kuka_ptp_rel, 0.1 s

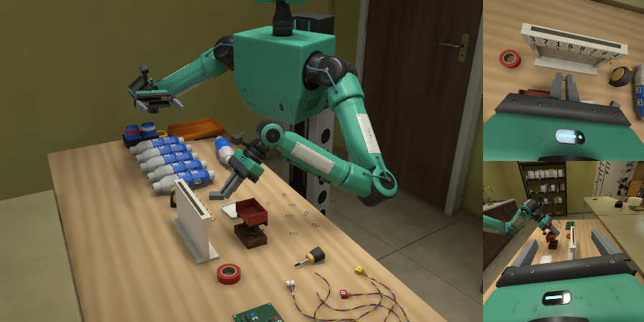R joints 41 48 -37 120 -74 35 -42, 545 -80 304, 27 96 -7, 96 -26 13, 110. L joints 27 42 -22 124 -137 83 21, 590 243 143, 62 -25 -74, -37 -93 1, 9. Torso joints 610. Camera 1388 1104 814, -64 -63 -44, -70 72 -3

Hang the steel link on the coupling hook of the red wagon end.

R: PTP_REL {A1 -0.03, A2 -0.01, A3 0.03, A4 -0.05, A5 0.06, A6 0.03, A7 -0.08}
L: PTP_REL {A1 -2.95, A2 3.23, A3 2.86, A4 2.10, A5 2.46, A6 -0.27, A7 -0.04}
L: GRIP(7.0)
